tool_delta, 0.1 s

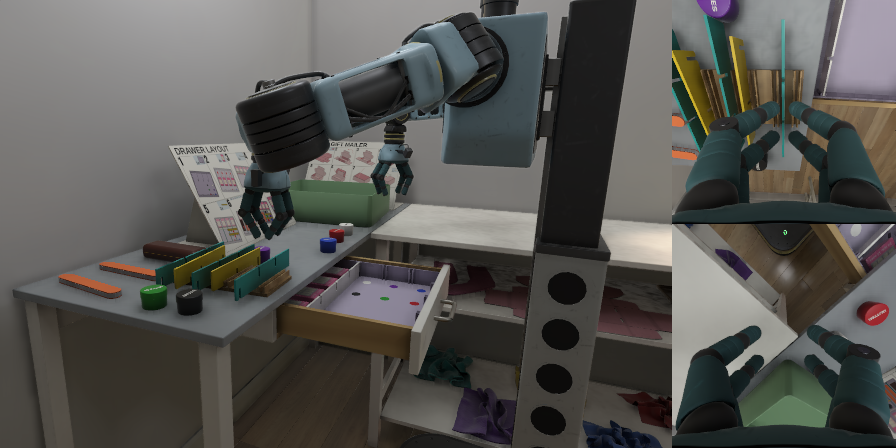R 168 164 1239, 0 100 0, -92 0 -38, 46, tips 19 -31 131, 19 32 131, -19 31 131, -19 -31 131. L -133 192 814, -1 100 1, 95 2 -32, 9, tips 19 13 131, 19 -12 131, -19 -13 131, -19 13 131. Base. Camera 384, 0 21 98, 100 -2 0

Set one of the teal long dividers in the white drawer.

R500500500t500500500i500500500m500500500r500500500 L499499503500499500501t500500499i500500500m500500500r500500500 B500500500
